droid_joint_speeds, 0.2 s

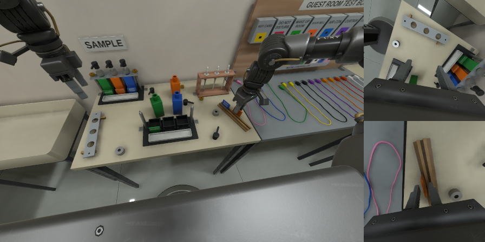R joints 113 47 -124 111 -69 9 127, 485 -358 847, 0 0 -100, -40 92 0, 23. L joints 137 31 -127 103 -72 36 81, 510 281 1037, 0 0 -100, 96 27 0, 64. Torso joints 629. Base. Camera 122 -11 1315, 58 -9 -81, -15 -99 0

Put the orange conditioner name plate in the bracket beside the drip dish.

[0.00, 0.00, 0.00, -0.01, 0.00, 0.00, -0.01, 1.00, 0.00, 0.00, 0.00, 0.00, 0.00, 0.00, 0.00, 0.42, 0.000, 0.000, 0.000, 0.00]
